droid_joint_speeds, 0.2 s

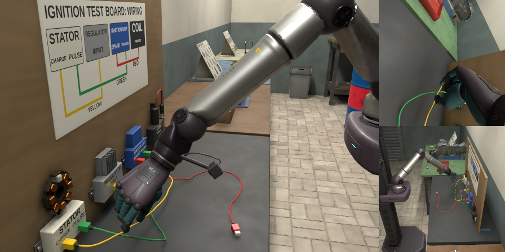R joints -44 59 -20 75 -98 -19 69, 632 378 92, 36 -14 -92, 34 94 -1, 15, tips 15 26 124, 15 69 125, 6 43 74, -10 41 66, -22 39 59. Torso joints 703. Base. Camera 384 954 515, 21 -92 -32, -98 -22 0

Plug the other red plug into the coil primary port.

[0.12, -0.29, 0.03, 0.59, 0.22, -0.21, 0.46, 0.84, 0.000, 0.000, 0.000, 0.000, 0.000, 0.000, 0.000, 0.000, 0.000, 0.000, 0.000, 0.000, 0.000, 0.000, 0.000, 0.000, 0.000, 0.000, 0.00]
